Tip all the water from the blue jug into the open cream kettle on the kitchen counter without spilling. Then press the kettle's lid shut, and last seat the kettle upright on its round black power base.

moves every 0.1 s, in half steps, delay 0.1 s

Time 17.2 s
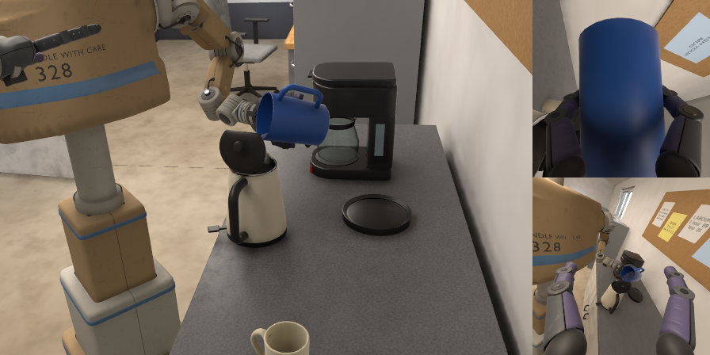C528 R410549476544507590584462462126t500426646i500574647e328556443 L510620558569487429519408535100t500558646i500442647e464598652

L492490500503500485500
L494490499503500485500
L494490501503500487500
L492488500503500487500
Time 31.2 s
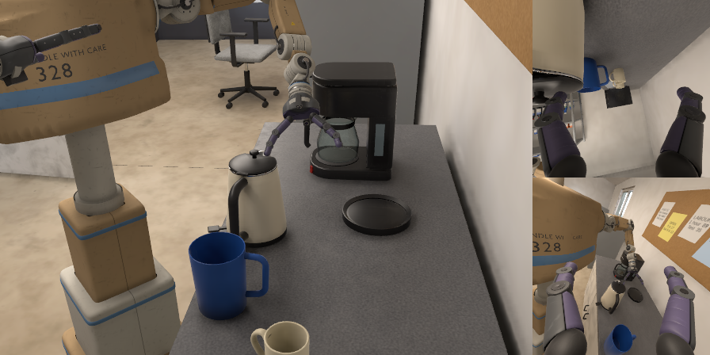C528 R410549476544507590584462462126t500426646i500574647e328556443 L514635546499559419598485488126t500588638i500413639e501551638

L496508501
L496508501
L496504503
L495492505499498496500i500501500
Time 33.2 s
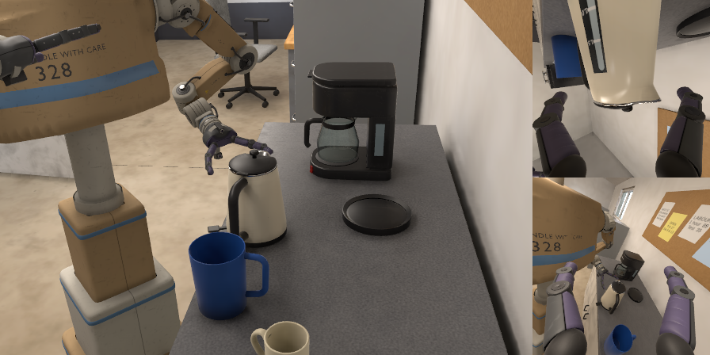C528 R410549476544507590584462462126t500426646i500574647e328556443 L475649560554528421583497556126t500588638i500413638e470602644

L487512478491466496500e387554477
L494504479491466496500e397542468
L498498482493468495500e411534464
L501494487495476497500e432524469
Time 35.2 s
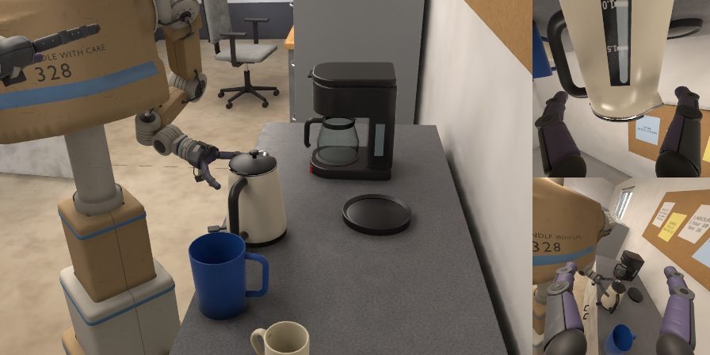C528 R410549476544507590584462461126t500426646i500574647e328556443 L475651553582518446555500584126t500584641i500415640e435618634

L523506483500488502500t500492503i500512505e474512473
L526506480500486502500t500497501i500505502e471512469
L527506482501486504500t500494502i500510504e475512466
L521504485503488504500t500492503i500514505e479510470
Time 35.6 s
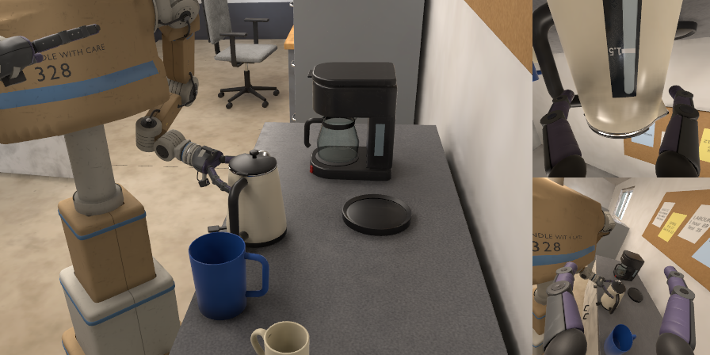C528 R410549476544507590584462461126t500426646i500574647e328556443 L480653549587519454547500588126t500578644i500423644e429620629

L516502490502492502500t500504498i500495498e483506477
L511500496500494502500i500492497e487504484
Lt500508497i500488496e492502491
Li500495498
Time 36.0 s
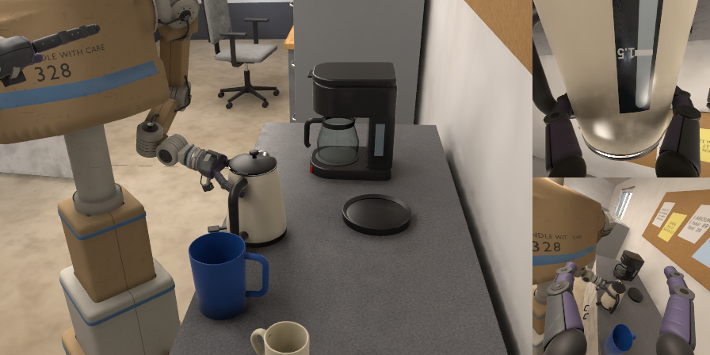C528 R410549476544507590584462461126t500426646i500574647e328556443 L483654547589521460541500591126t500579643i500424645e426621624

hold
hold
hold
Lt500492504i500505503
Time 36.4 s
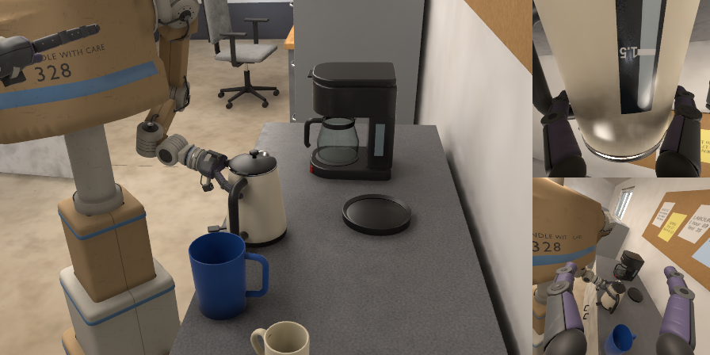C528 R410549476544507590584462461126t500426646i500574647e328556443 L483654547589521460541500591126t500582642i500419643e425621624

Lt500493504
Li500505503
Li500506502
Lt500504498i500506501
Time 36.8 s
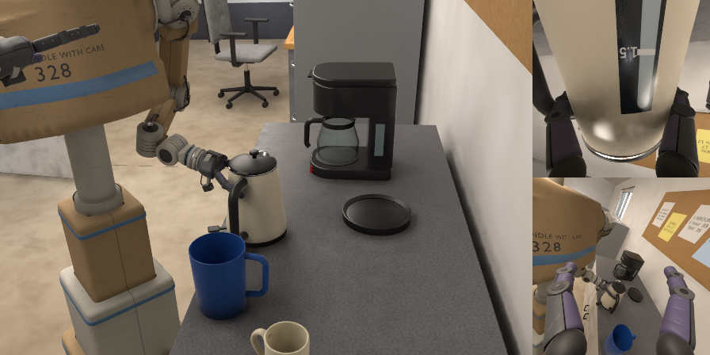C528 R410549476544507590584462461126t500426646i500574647e328556443 L483654547589521460541500591126t500575646i500423645e425621624

L500500502i500505501
Lt500503498i500506500
Li500505500
Li500502500
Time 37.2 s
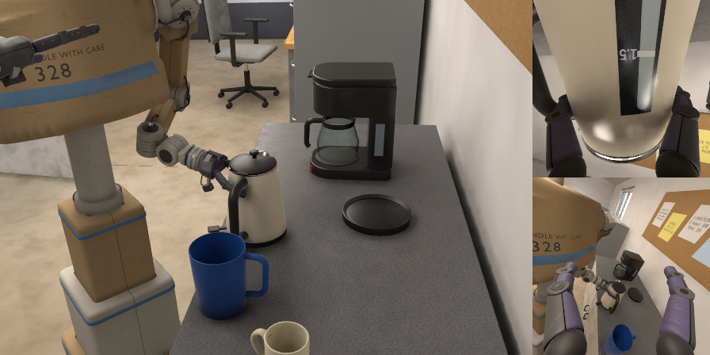C528 R410549476544507590584462461126t500426646i500574647e328556443 L484654547589521460541500591126t500579644i500430647e425621624

Lt500489504i500509503
Lt500478507i500525505
Lt500468508i500543504
Lt500469505i500549501
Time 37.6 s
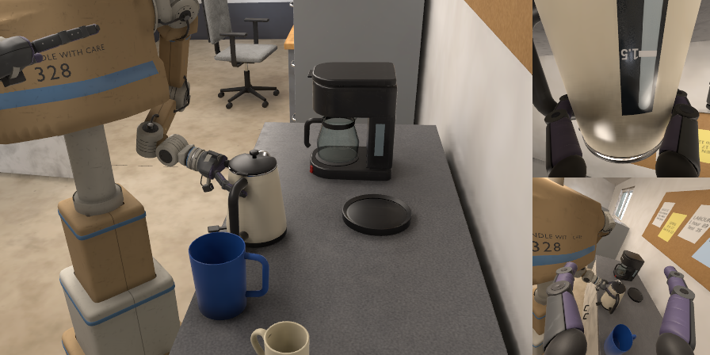C528 R410549476544507590584462461126t500426646i500574647e328556443 L483654546589521460541500591123t500572646i500432647e425621624

Lt500470504i500550500
L500498502i500551500
Li500549501
Li500549500
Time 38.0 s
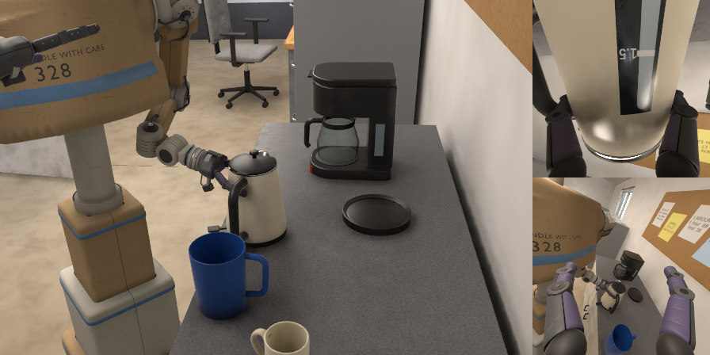C528 R410549476544507590584462461126t500426646i500574647e328556443 L483654547589521460541500591120t500569647i500433647e425621624

hold
hold
L500496502500500498500
L500492502e490498500
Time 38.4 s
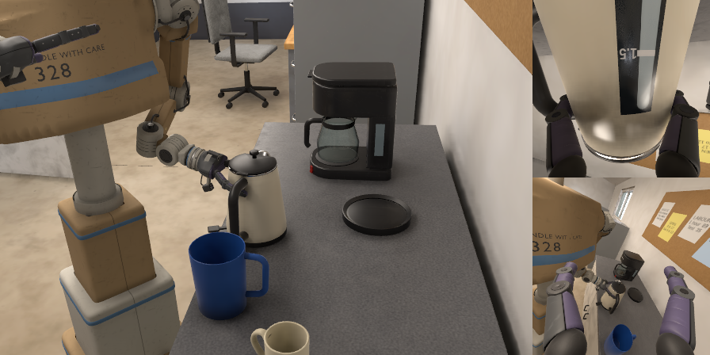C528 R410549476544507590584462461126t500426646i500574647e328556443 L483654547589521460541500591120t500569647i500433647e425621624

L500488502500500498500e484496503
L503482504497500496500e486496503
L507472505497500495500e487494505
L511466504497500495500e487492507
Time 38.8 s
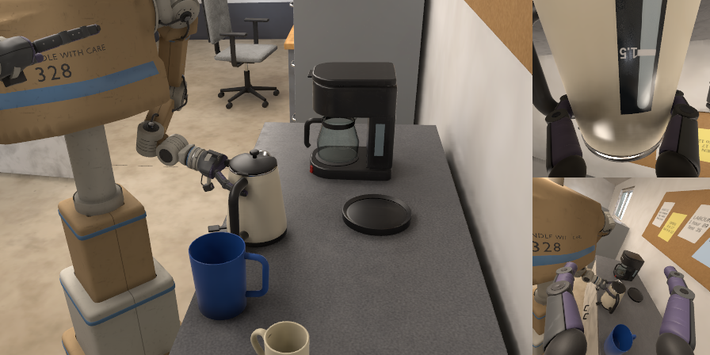C528 R410549476544507590584462461126t500426646i500574647e328556443 L484653547590520460541500591119t500569647i500433647e423621625

L519462504497500495500e500496508
L524454505497500495500
L526456507
L524466505497500496500
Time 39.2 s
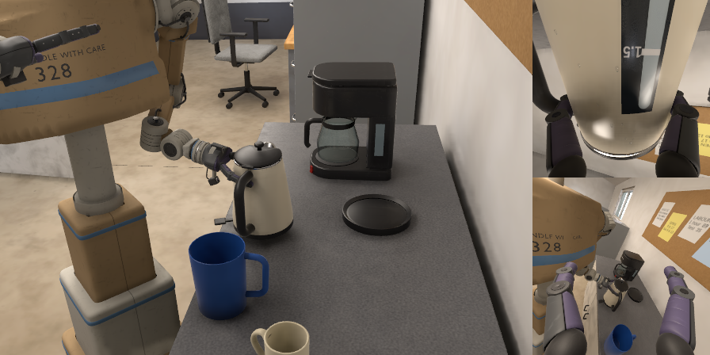C528 R410549476544507589584462461126t500426646i500574647e328556443 L489646547590516460541499591119t500569647i500434647e423619627

L517476505
L509480504
L503484504498500498500
hold
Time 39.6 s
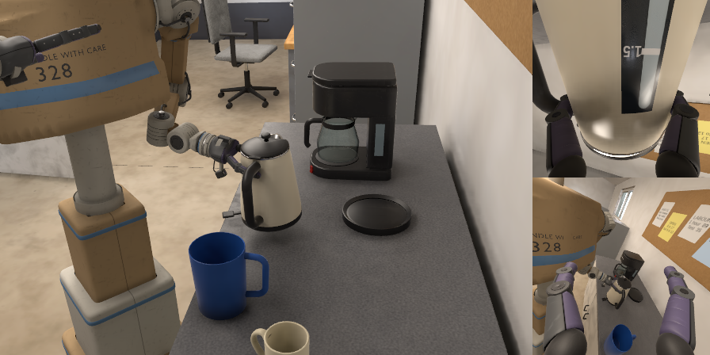C528 R410549476544507590584462462126t500426646i500574647e328556443 L492642548590515460541499591119t500569647i500434647e425619628

L498494500
hold
hold
L505492503
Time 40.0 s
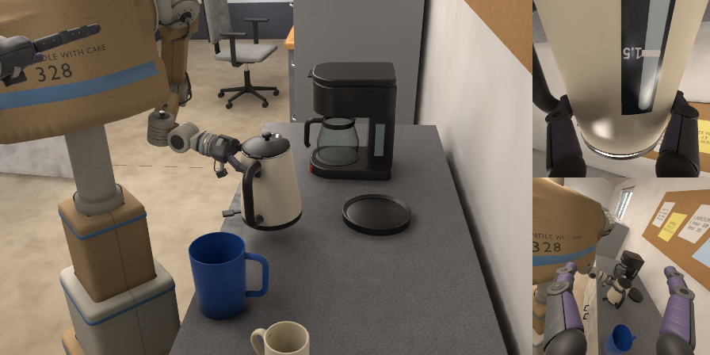C528 R410549476544507590584462461126t500426646i500574647e328556443 L492642548590514460541499591119t500569647i500433647e425620628

L511492504i500550500
L524492505
L534492505498498500500
L547492509
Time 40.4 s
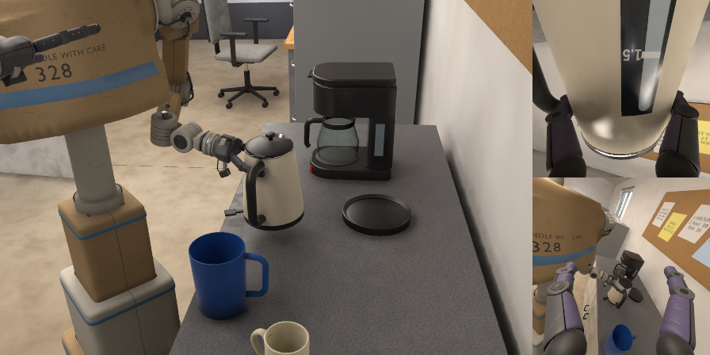C528 R410549476544507589584462461126t500426646i500574647e328556443 L496642548590514460541499591119t500569647i500434647e429620628

L557492510498498502500
L570492512
L578492512t500469504i500548500
L482492502
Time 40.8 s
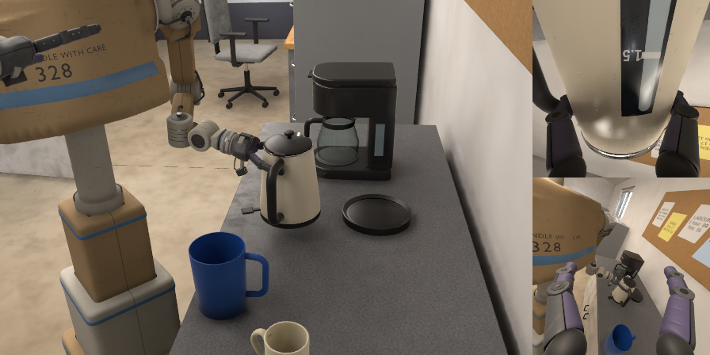C528 R410549476544507589584462461126t500426646i500574647e328556443 L508642550591515461540500592119t500569647i500434647e435621629

hold
hold
L490492502
hold
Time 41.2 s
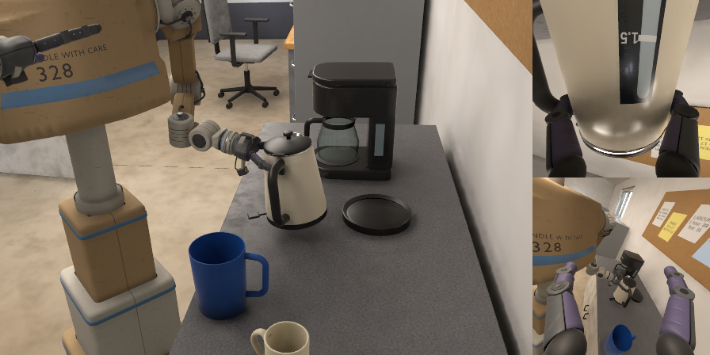C528 R410549476544507589584462461126t500426646i500574647e328557443 L506642549591515461540500592118t500568647i500434647e434620629

hold
hold
hold
hold
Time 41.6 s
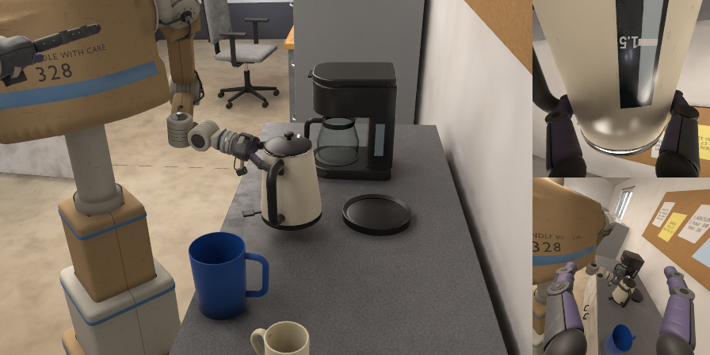C528 R410549476544507590584462461126t500426646i500574647e328556443 L506642549591515461540500592118t500568647i500434647e434621629

hold
hold
hold
hold
